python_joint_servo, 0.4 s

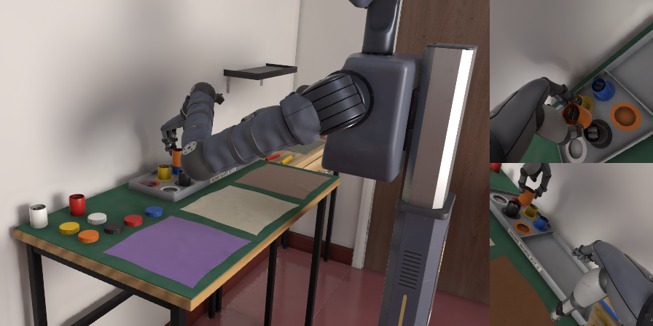R joints 70 84 -88 124 -133 28 -142, 496 -283 122, 27 12 -96, 87 41 29, 96, tips 15 -12 123, 21 106 124, 4 106 125, -13 107 122, -28 104 102. L joints 58 11 -56 87 26 -88 49, 619 1 114, 0 0 -100, -100 9 0, 32, tips 16 -22 124, 24 -69 126, 6 -69 125, -11 -43 56, -22 -41 51. Torso joints 651. Base. Camera -226 1129 541, 45 -84 -31, -87 -49 5
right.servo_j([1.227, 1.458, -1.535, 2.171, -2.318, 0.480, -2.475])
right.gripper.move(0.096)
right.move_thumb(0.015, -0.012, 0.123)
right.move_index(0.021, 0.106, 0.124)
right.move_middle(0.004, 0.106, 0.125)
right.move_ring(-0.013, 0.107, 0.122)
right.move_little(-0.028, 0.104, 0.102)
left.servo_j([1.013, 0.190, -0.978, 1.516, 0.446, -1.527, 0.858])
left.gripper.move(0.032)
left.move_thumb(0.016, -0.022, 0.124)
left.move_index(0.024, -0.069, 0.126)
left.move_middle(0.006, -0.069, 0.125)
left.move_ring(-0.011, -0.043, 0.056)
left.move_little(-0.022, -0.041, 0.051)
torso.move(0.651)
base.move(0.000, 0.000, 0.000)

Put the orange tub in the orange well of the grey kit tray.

right.servo_j([1.228, 1.459, -1.534, 2.171, -2.316, 0.481, -2.476])
left.servo_j([1.025, 0.110, -1.034, 1.497, 0.484, -1.475, 0.783])
left.gripper.move(0.017)
left.move_thumb(0.018, -0.043, 0.119)
left.move_index(0.023, -0.059, 0.123)
left.move_middle(0.006, -0.059, 0.122)
left.move_little(-0.021, -0.041, 0.052)
